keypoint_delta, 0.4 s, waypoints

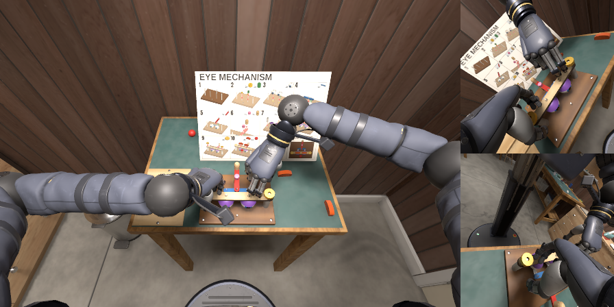R 94 517 288, 0 100 -1, -65 -1 -76, 40, tips 15 20 124, 24 76 126, 6 74 125, -10 40 66, -22 39 59. L -50 516 247, 0 100 -1, -43 -1 -90, 41, tips 15 -19 124, 24 -74 125, 6 -77 126, -10 -40 66, -22 -39 59. Base. Head 0 52. Camera 1472, 0 79 61, 100 0 0

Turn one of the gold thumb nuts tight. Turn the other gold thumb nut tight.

R509500453497500498503500505t500500500i500498500m501500500r500500500l500500499 L480500539502499504499499496t500500500i500499500m500502500r500500500l500501499 B500500500 E500500
